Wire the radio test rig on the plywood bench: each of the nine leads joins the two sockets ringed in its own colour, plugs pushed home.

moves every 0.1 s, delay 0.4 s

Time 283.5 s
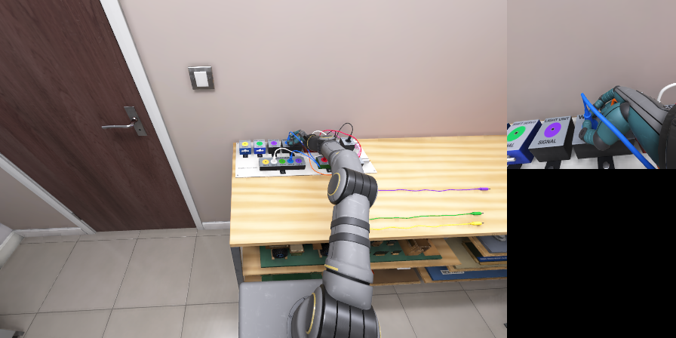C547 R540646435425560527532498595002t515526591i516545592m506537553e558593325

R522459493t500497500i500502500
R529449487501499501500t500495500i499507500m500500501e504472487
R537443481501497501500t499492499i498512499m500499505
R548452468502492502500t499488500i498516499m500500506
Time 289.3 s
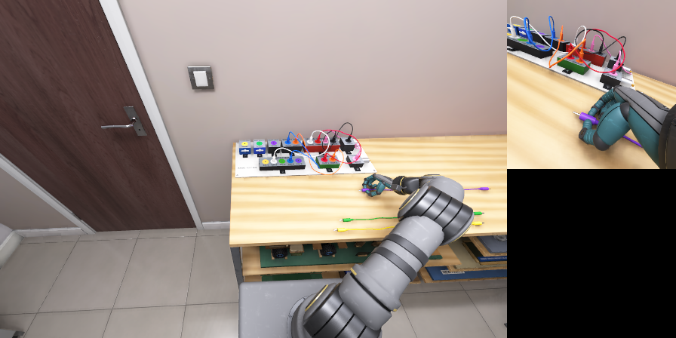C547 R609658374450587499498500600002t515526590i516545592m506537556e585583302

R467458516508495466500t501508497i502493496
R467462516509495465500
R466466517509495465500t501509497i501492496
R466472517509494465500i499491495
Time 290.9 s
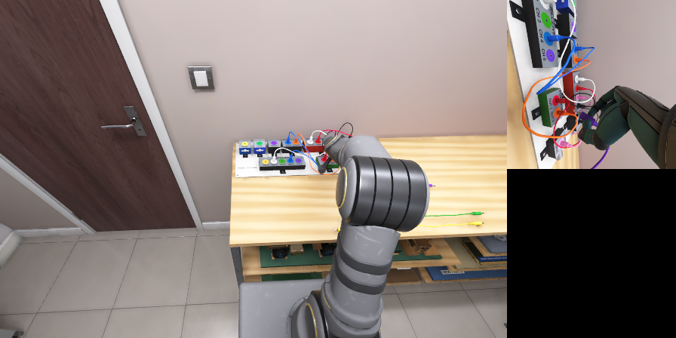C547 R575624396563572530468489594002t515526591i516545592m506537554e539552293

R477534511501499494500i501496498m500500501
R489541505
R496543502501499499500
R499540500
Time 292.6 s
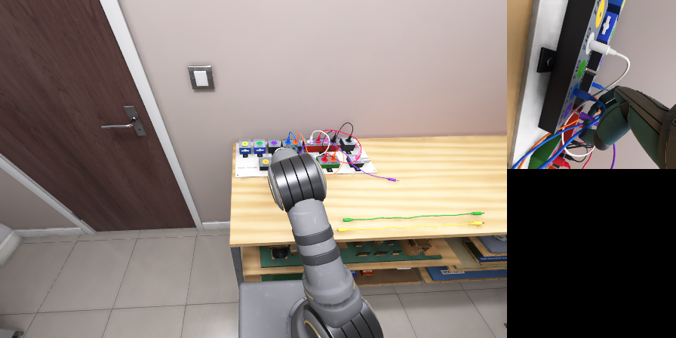C547 R550642409580546538461493592002t515526591i516545592m506537555e520568310

R500506500
Rt500505498i501494497
Rt500506497m500501499
Rt500507497i501493496
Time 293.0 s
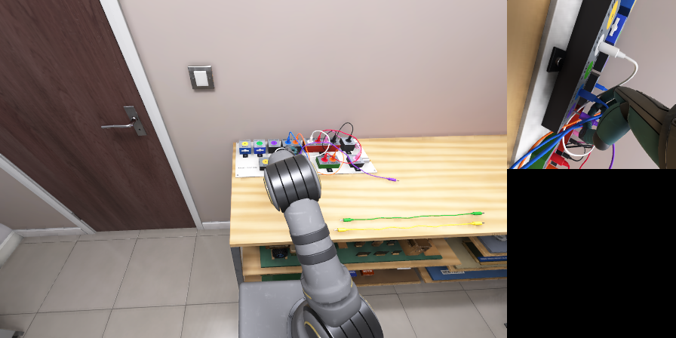C547 R550644409583541538460496592002t515526591i516545592m506537555e518570310

Rt501508497i501492496m500501498
Ri501491495
Rt501510496i501490494
Rt501511495i501489493
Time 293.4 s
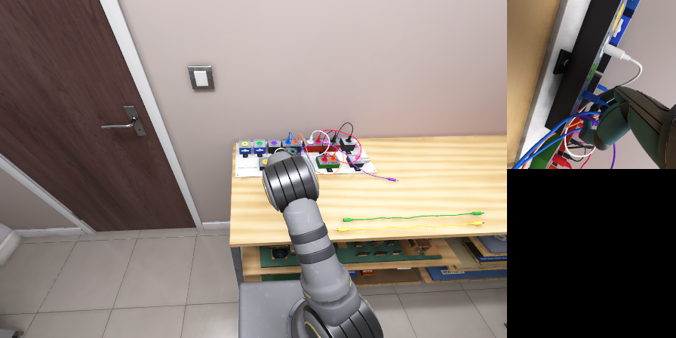C547 R550645409583541538460496592002t515527591i516545592m506537555e518571311

hold
R501504499
R500506500
R500509500
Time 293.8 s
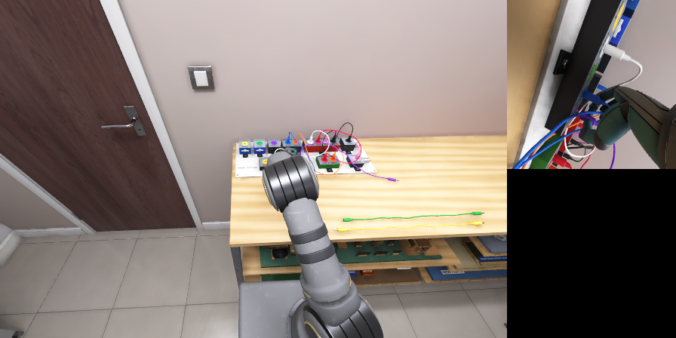C547 R550645409583541538460496592002t515527591i518545593m506538553e518571311

R500510500
R501509500
hold
hold
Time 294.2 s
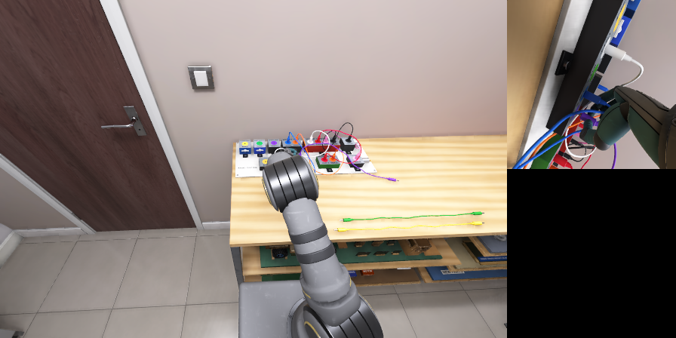C547 R550646409583541538460496592002t514527591i516545593m506538553e518571311

hold
hold
hold
Rt503513494i503487491
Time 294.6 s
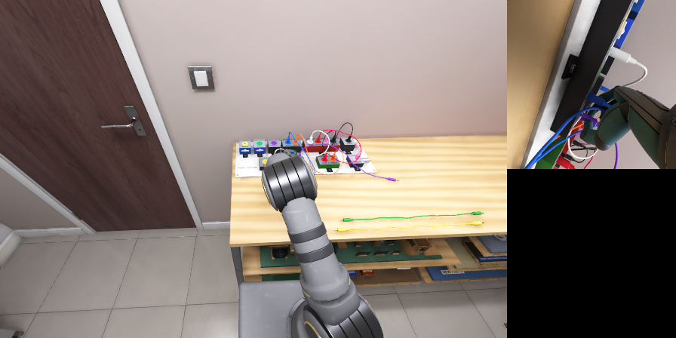C547 R550647409583541538460496592002t513527591i516545593m506538553e518572312

Rt504520488i504481484m500500501
R501505501t505524484i506477480
R501507501i506477479
R500509500t505524484
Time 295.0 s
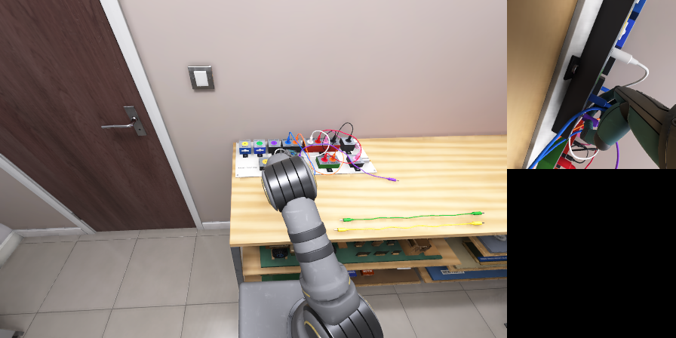C547 R550648409583541538460496592002t513527591i516545593m506538553e518572312

R500510500m500500499
hold
Rt505525483
hold
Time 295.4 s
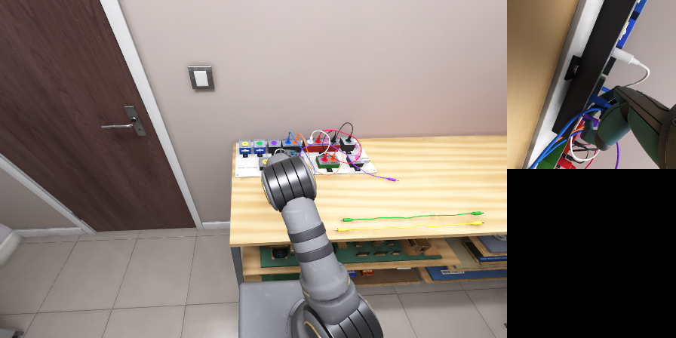C547 R550649409583541538460496592001t513528591i515545593m506538553e517573313

hold
hold
R501508501
R501510501
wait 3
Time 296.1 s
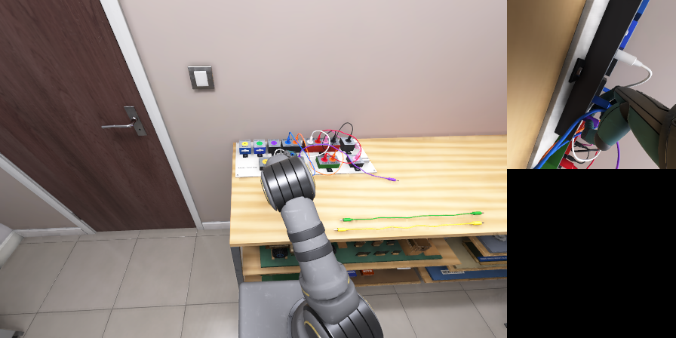C547 R550649410583540538460496592001t512528591i515546593m506537552e517573313

hold
R501508501
hold
hold
hold
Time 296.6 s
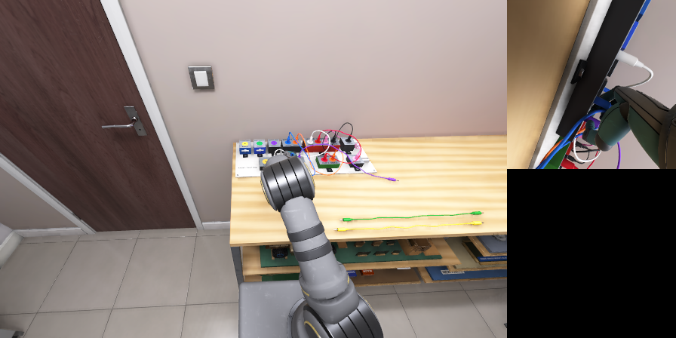C547 R550650410583540538460495592001t510528590i515546593m506537552e517574314

R500504501t507521486i505479481m500500501
R500499501t505509495i502493492m500499504
R497493499t504492501i499512498m500499507
R492486497t503485500i498519498m500500507
R486475494t502483501i497521500m500500507
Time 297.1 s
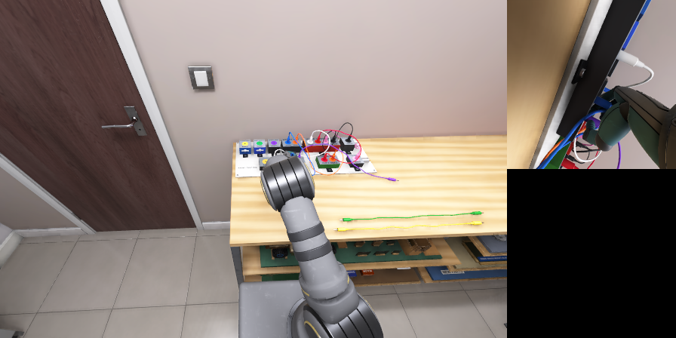C547 R550650410583540538460495592000t510529590i515546593m506537552e517574314

R483465492t500489500i498512500m499501506
R487451493500498501500t500497500i500503500
R497441495500496502500
R522442501499491504500i500499500
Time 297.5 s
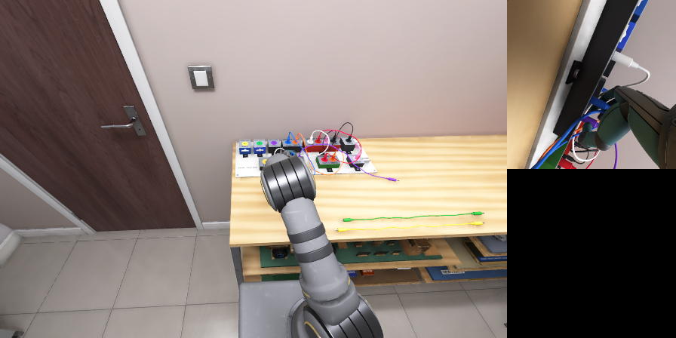C547 R549648408583541538460496592015t513520590i514559591m506536560e517572312

R549451506498487506500m500500499
R572465507497489508500m501500498
R585478504496494509500
R590488499496501510500
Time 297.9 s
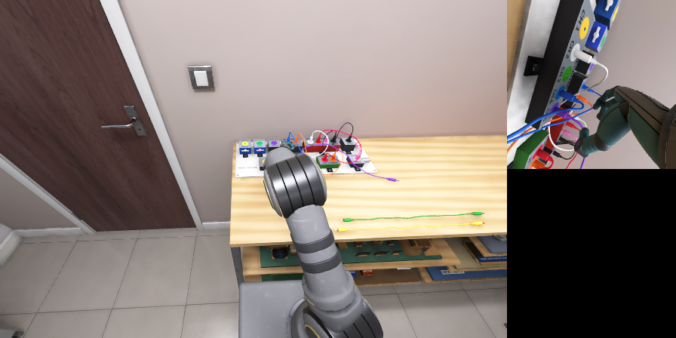C547 R545633407582541540458496591025t513513590i513565591m505537564e518564305

R591493494495508511500
R591497490495515512500
R590500486495521512500
R587508483495527513500
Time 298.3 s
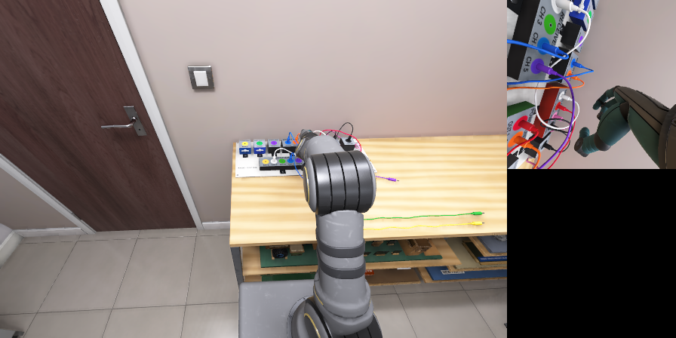C547 R565623409573549547449495586025t513514590i513565591m505537563e532557300

R584516480495530513500
R578527477496532513500
R574535476496533512500
R569542475497533512500
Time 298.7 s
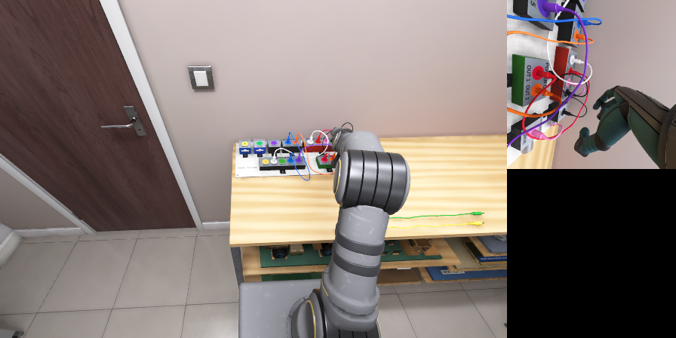C547 R596623405573562529468494594025t513514590i513565591m506537563e545558303

R564545476497531511500
R554545478498526508500
R543543482498519506500
R530537488499512503500
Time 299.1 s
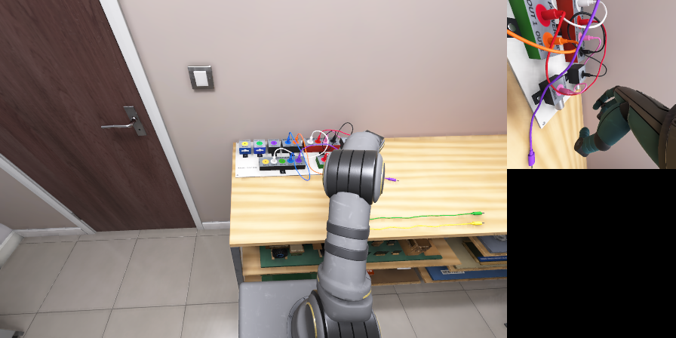C547 R617631398569572504498496600025t513514590i513565591m506537563e544565310

R521530492
R512520496
hold
hold
